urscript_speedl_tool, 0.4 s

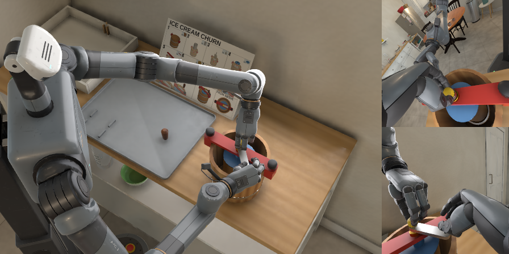R 167 1322 853, 22 59 78, 94 -35 1, 13, tips 18 32 123, 25 62 125, 6 62 125, -13 40 67. L 144 1312 937, 0 100 1, 14 -1 99, 17, tips 18 -29 123, 25 -64 125, 6 -61 124, -14 -43 56. Base. Camera 1572, -2 79 61, 100 2 0

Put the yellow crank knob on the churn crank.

speedl(in_tool([0.000, 0.000, 0.000, 0.00, 0.00, 0.00]), a=5) # right
rq_move(223) # right
set_thumb([-0.002, 0.000, 0.002]) # right
set_index([0.000, 0.000, 0.000]) # right
set_middle([0.000, 0.000, 0.000]) # right
set_ring([0.000, 0.000, 0.000]) # right
speedl(in_tool([0.002, 0.002, -0.005, 0.02, 0.00, 0.48]), a=5) # left
rq_move(203) # left
set_thumb([0.001, 0.030, 0.007]) # left
set_index([0.003, -0.020, 0.005]) # left
set_middle([0.000, -0.014, 0.004]) # left
set_ring([0.000, 0.000, 0.000]) # left
set_base([0.000, 0.000, -0.002])
